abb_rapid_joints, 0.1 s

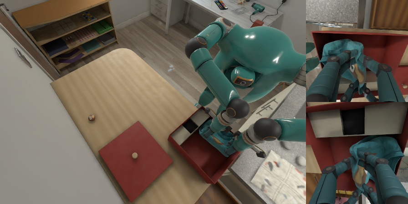R joints 111 24 -86 73 -79 83 78, 494 51 125, 12 -3 -99, -99 12 -12, 2, tips 0 -12 145, 12 7 147, -12 7 146. L joints 115 58 -102 97 -72 70 49, 494 162 125, 10 -1 -99, 99 -12 10, 0, tips 0 12 145, 12 -4 146, -12 -5 146. Torso joints 486. Base. Camera 836 -12 799, -37 -32 -87, -68 74 1
T_ROB_R: MoveAbsJ [111.1,24.3,-85.7,73.4,-79.4,83.1,77.8], vmax, fine, tool0;
T_ROB_R: g_MoveTo 1.6;
T_ROB_R: Set_thumb [0.0,-11.6,144.7];
T_ROB_R: Set_index [11.5,7.0,146.6];
T_ROB_R: Set_middle [-11.5,7.3,146.5];
T_ROB_L: MoveAbsJ [114.6,58.4,-102.0,97.3,-72.0,70.4,49.4], vmax, fine, tool0;
T_ROB_L: g_MoveTo 0.0;
T_ROB_L: Set_thumb [0.0,11.6,145.1];
T_ROB_L: Set_index [11.5,-4.3,146.5];
T_ROB_L: Set_middle [-11.5,-5.3,146.2];
Set_torso [485.6];
Set_base [0.0,0.0,0.0];

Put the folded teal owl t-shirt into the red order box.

T_ROB_R: MoveAbsJ [110.8,24.1,-86.0,72.7,-79.9,82.6,77.3], vmax, fine, tool0;
T_ROB_R: g_MoveTo 0.0;
T_ROB_R: Set_thumb [0.0,13.0,131.4];
T_ROB_R: Set_index [11.5,-12.4,136.8];
T_ROB_R: Set_middle [-11.5,-12.8,136.1];
T_ROB_L: MoveAbsJ [114.1,58.0,-102.1,96.8,-72.5,69.7,49.4], vmax, fine, tool0;
T_ROB_L: Set_thumb [0.0,-13.5,130.9];
T_ROB_L: Set_index [11.5,15.8,135.4];
T_ROB_L: Set_middle [-11.5,14.5,135.4];
Set_base [0.0,-0.1,0.0];
